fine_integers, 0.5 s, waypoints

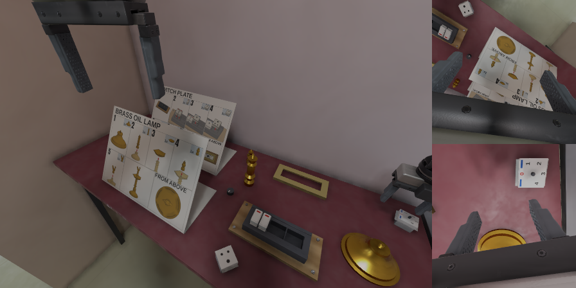R 543 -436 103, 8 -3 -100, -36 -93 0, 68. L 345 208 460, 0 0 -100, 0 100 0, 110. Base. Head 12 36. Camera 125 18 544, 79 17 -59, 21 -98 0
54298,-43562,10316,30710,-5689,1374,6774,34526,20784,46038,-21,31413,-5,11000,0,0,0,2122,6334

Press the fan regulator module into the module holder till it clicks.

56080,-50280,9103,29774,-8524,2062,6774,34549,20790,46020,-21,31420,-1,11000,0,4,3,2122,6334
